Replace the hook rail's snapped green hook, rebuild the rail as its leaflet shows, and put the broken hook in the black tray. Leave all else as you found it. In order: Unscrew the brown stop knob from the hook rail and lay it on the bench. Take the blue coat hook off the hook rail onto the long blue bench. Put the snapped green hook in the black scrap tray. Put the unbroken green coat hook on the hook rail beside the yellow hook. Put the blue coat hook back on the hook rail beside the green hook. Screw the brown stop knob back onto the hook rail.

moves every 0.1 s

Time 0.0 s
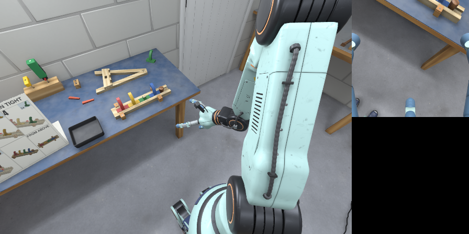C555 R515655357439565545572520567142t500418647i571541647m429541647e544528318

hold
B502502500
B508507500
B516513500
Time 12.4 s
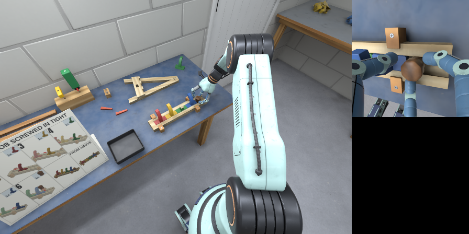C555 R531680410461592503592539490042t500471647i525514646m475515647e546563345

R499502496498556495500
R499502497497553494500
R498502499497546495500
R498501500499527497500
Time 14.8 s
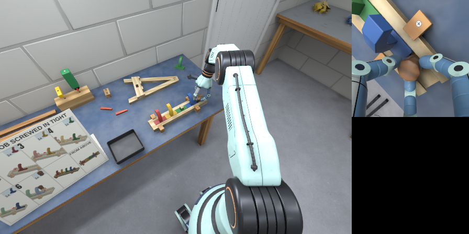C555 R532681410481594472555534576028t500478646i518512646m481511646e541580350

R495501501501442500500
R494501500502443500500
R495501500502446500500i488487493m516495493
R495500499502453500500
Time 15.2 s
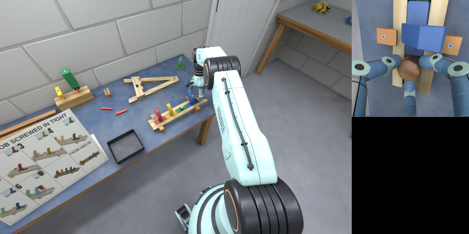C555 R532681411507595469480532593028t500477646i518511646m480510646e533586351

R496500499501471500500
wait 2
Rm516496494
Rt500509496i491491495m512497495
Rt500503499i497497499m504499499
R498501499500501500500t500499500i501500500m499500500
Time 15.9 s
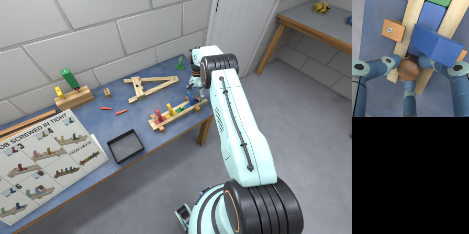C555 R532681410512595471465531588029t500477646i518511646m480510646e530583350

R498501499499503500500t500497500i503502500m498502500
R499500500499506500500t500496500i504502500m497502500
R500499501498521500500
R502498501496537500500
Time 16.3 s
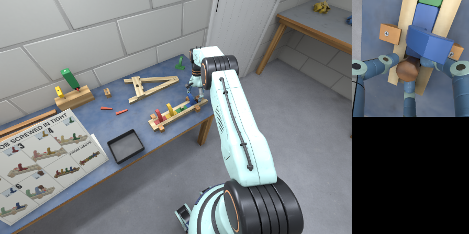C555 R531681410507595468479533592037t500473646i521513646m476512646e532586351

R503498501495548500500
R503498500494555501500m501500499
R503497499496557502500
R503498499497557502500
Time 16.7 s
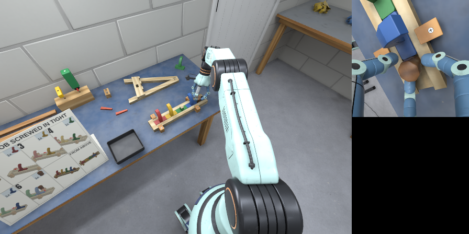C555 R531680410479592467550539578038t500472647i522513646m476513646e541586351

R502498498498558502500
R502499497500557500500
R502499497501557498500m501499500
R501501496500556497500
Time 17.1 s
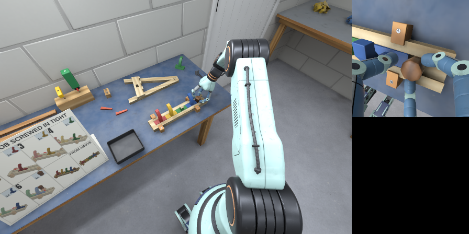C555 R531680410461592495591539511038t500472647i522513646m476513646e546567346

R501502496499557496500i501501500
R500502497498557495500i502501500m499501501
R499502497498553495500
R498503498497545496500
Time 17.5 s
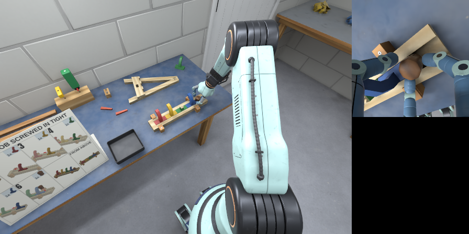C555 R532681410475594522570533436039t500472647i523514646m476513646e541554341

R498502500498527498500t500499500i501500500
R499501501500509499500
R499501501500501499500m499500500
hold
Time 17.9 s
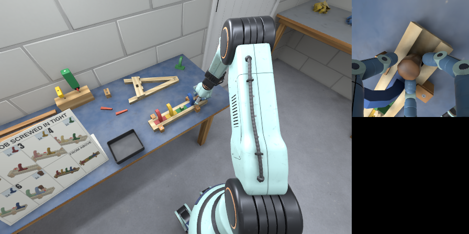C555 R532681410483595525552531421041t500471647i524514646m476514646e538553340

Rm499500500
Rt500505500i496497501m504497501
R500501500500501500500i492495501m507495501
Rt500505500i496498500m504496501
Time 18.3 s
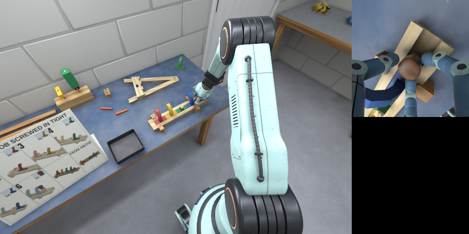C555 R532681410483595525552530420035t500474647i522512647m478514647e538553340

R499501501500501500500i498499500m504497500
R499501501500502500500t500503499i495497498m502498499
R500501501500501500500t500507497i488493495m507496496
R500501501501495500500t500511495i483490492m512492494
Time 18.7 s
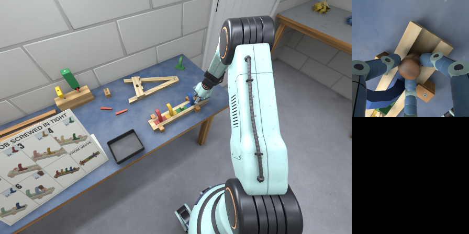C555 R532681410483595525551530419030t500476646i520512647m481511646e538553340

R500501501501477500500t500512495i483490491m513492493
R500500502501459501500i484489492
R500500503501449503500t500509496i487490493m511495495
R500500503501444503500t500510496i486489492m513494494
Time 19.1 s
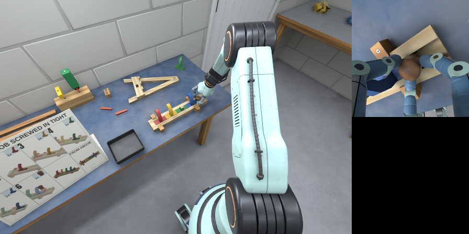C555 R532681410471595514585532457028t500478646i519512647m481511646e542558342

R499500504501443503500i485488492m514493494
R498500504501443503500
R497500503500443502500
R496501503500442501500
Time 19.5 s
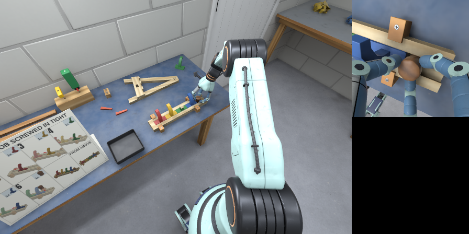C555 R532681410468594486586535537029t500478646i518513646m481511646e544572348

R495501503501442500500i487487492m515494493
R495501502501443500500
R495501501501443500500
R494501500502443500500
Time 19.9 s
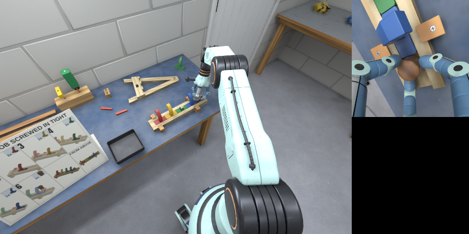C555 R532681410491594468527534590028t500477646i518512646m480510646e537586351

R495500499502446500500
R495500499502453500500t500511495i488487493m517496493
R496501499501471500500
hold
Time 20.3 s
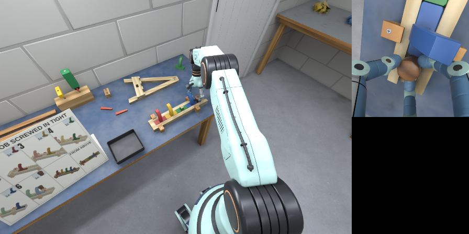C555 R532681410511595471466531589028t500477646i518510646m480510646e531584350

hold
hold
Rt500506498i494495497m508498497
R498500499500502500500t500501500i499500500m500499500
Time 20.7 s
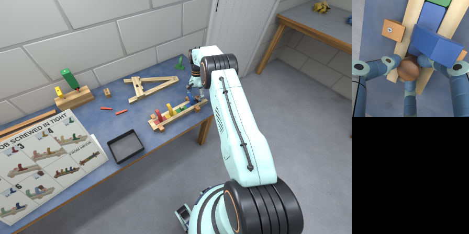C555 R532681410512595471465531588028t500477646i519509646m481511646e530584350

R498500500500503500500t500498500i502501500m498501500
R499500500499506500500t500496500i504502500m497502500
R500499500497521500500i504502500
R502499501496537500500t500497500i503502500
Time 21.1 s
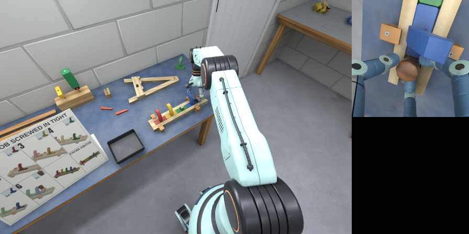C555 R531681410507594468479533592036t500473646i522511646m477513646e532586351

R503498501495549500500t500499500
R503497500495555501500
R503498499496556502500
R503498498497557502500
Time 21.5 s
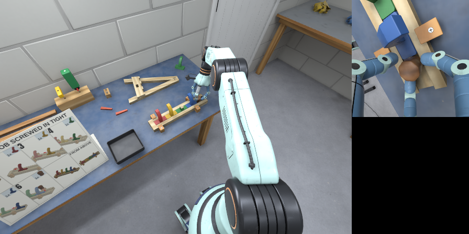C555 R532680410479592467550539577038t500472646i523512646m476514646e541586351

R502498498498557502500
R502499498500557501500
R502500497501557499500
R501501496500557497500
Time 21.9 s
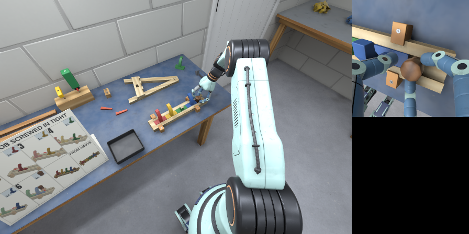C555 R531680410460592495591540511038t500472646i523512646m476513646e546567346

R500502496499557496500
R499502497498556495500i502502500m499501500
R499502497497553495500
R498502498497546495500t500499500
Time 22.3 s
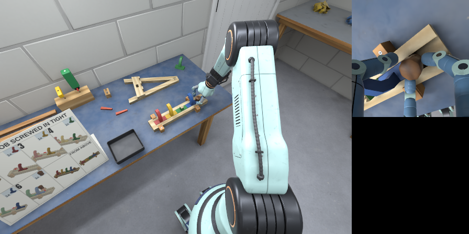C555 R532681410474594522570534437040t500472646i524513646m476514646e541555341

R499501500498528497500
hold
hold
hold
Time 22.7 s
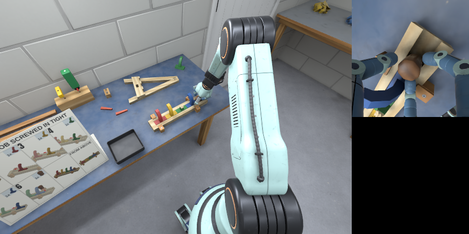C555 R532681410482595525553531421041t500471646i525514646m475514646e538553339

Ri500501501m499500501
R499501500500500500500t500506500i496498500m504498500
R499501500500501500500t500501500i499500500m501499500
Rt500505499i493496498m507496498
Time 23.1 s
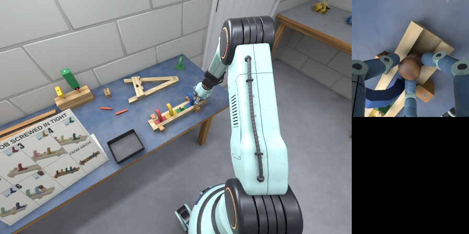C555 R531681410483595525552531420037t500474646i523513646m477514646e538553340

R500501501500502500500t500509496i488493495m512493495
Rt500512496i485491494m515491494
hold
R500499500500495500500t500506499i492495497m507496498
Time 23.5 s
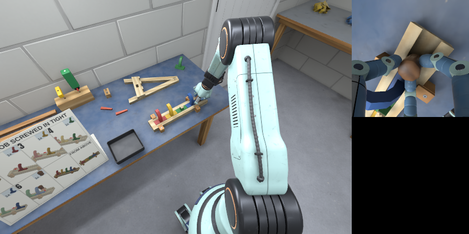C555 R532681410483595525552531420029t500477645i520511645m482511645e538553340

R501500501501478500500
R501500502502459501500t500506498m507496497
R501500502501448502500t500506497i491494496m508495496
R500500503501444503500t500507496i490493495m510494495
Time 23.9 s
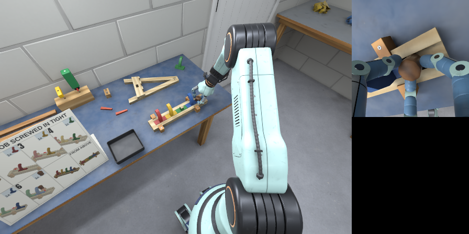C555 R532681410469595511589532467029t500478646i520513646m481511645e542558342

R499500504501443503500t500508496i488491494m512493494
R498500504500443502500t500509496
R497500503500442501500t500508497m513493494
R497500503500443501500
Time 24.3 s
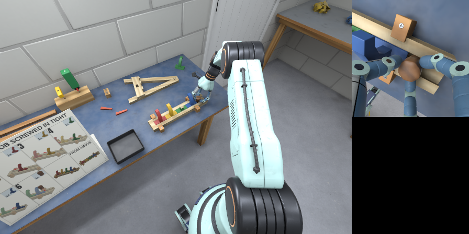C555 R532681410470594482581535547029t500478645i519513645m480511645e544572348

R496500503501443501500
R495501502501443500500
R495500501502443500500t500509496i491490495m514495494
R495500501502443500500
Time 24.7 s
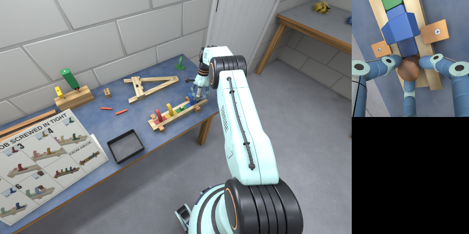C555 R532681410494594467517533593029t500478646i518512645m480510645e538585351

R495501500502446500500
R495500499502453500500
R496500499502471500500
Ri491492495m515496494
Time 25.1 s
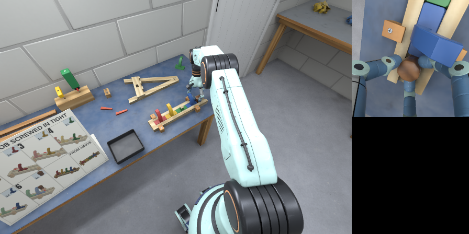C555 R532681410511595471465531588028t500477646i518511645m480510645e531583350

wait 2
Rt500505498i495496498m508498497
R498500500500501500500t500501500i499500500m500499500
R498500500500503500500t500498500i502501500m498501500
R498500500499507500500t500496500i504502500m497502500
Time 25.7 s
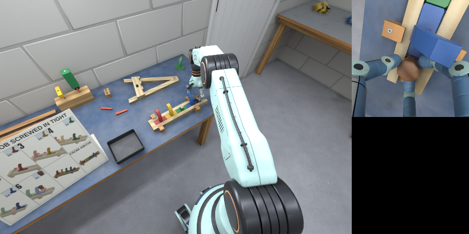C555 R531681410511595471466531589031t500476646i519511645m478510646e531583350

R500500501497521499500m498502500
R501499502496537499500
R503498501495548500500t500499500
R504497500495554501500
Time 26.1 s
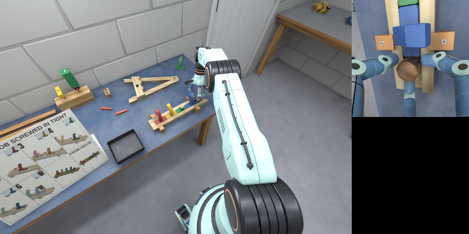C555 R531680410495593464513536592038t500473646i522513645m476513646e536590352

R503498499496557502500t500499500i501501500
R502498498497557502500i502501500m500501500
R502498498499558502500t500499500
R502499498500557500500
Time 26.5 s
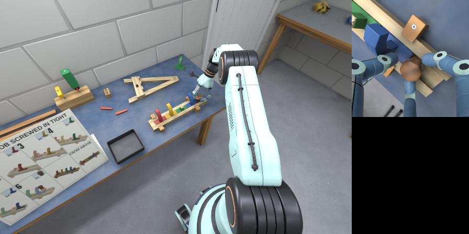C555 R531680410466591478578541548040t500472646i524514645m475514646e545577350

R502500497500557499500
R501501496500557497500
R501501496499557496500t500499500i501500501m499500500
R500502497499556495500i501501501m499501500
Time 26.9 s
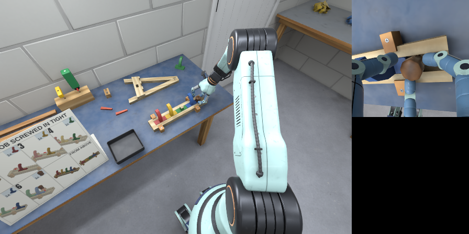C555 R531680410464593511588537470041t500471646i525514645m475514646e544559343

R499503497498552495500t500498501i501501501m499501501
R498502498497546495500
R498501500498528497500i501500500
hold
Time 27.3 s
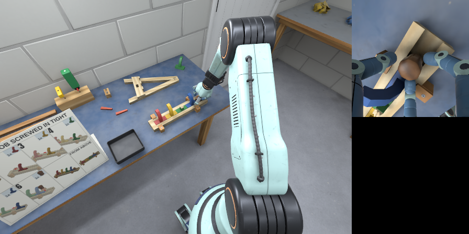C555 R532681410482595525553531421044t500469647i525515646m474515647e538553340

Ri501500500
Rm499500500
Rt500507500i495498500m505497500
R500501500500501500500t500503500i499500500m502499500
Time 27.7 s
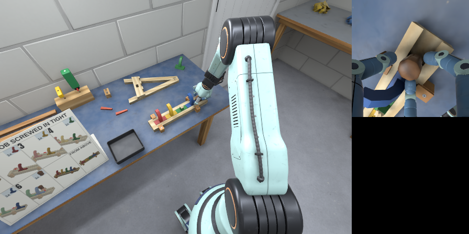C555 R532681410483595525553531421043t500471647i526515646m474515647e538553339

Rt500506498i494496498m507496498
R500501501500501500500t500510496i488493495m513492495
R500500501500502500500t500512495i484491494m516490493
R500500500500501500500m512493495
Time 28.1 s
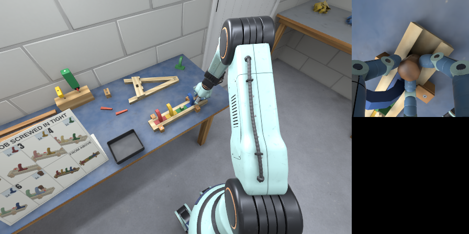C555 R532681410483595526551531420029t500477645i520511645m481511645e538553339

R500500500500495500500i488493495
R500500501501477500500
R501500502501459501500
R501500503501449502500
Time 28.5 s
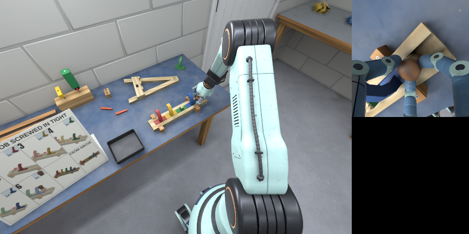C555 R532681410476595519574531440028t500477645i519512645m481510645e540555341

R500500503501444503500
R499500503501443503500
R498500504500443503500
R497500504500443502500
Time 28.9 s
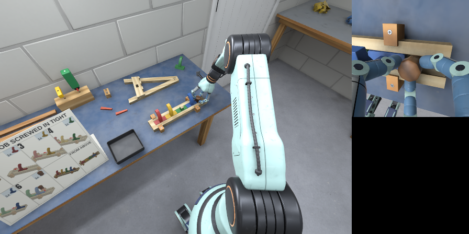C555 R532681410466594493592534517029t500478645i519513645m480511645e544568347

R497500503500442501500t500508497i490490495m513494494
R496500502501442500500
R496500502501442500500
R495500501501443500500
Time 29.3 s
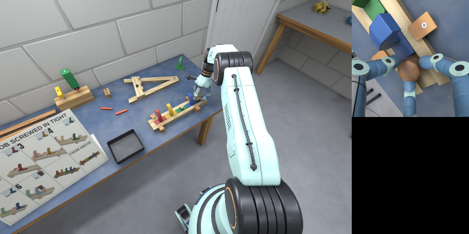C555 R532681410484594470545534582029t500477645i518512645m480510645e540583351

R495501501502444500500
R495501500502446500500
R496500499502453500500i492491495m515496494
R496500499501471500500
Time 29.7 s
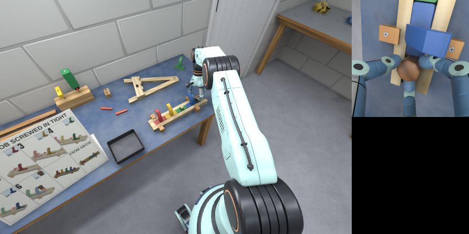C555 R532681410509595470472532591028t500477646i518511645m480510645e532584351

hold
hold
Rt500507497i494494497m511497496
R498500500500501500500t500502499i498498499m504499499
